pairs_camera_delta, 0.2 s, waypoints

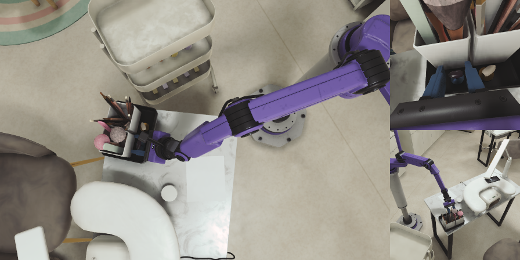R -188 48 957, -74 -5 67, 18 -98 13, 40. Camera 999, -2 -14 -99

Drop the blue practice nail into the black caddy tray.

position x=+3 y=-1 z=-11 rotation rx=+0.0 ry=-0.1 rz=+0.0
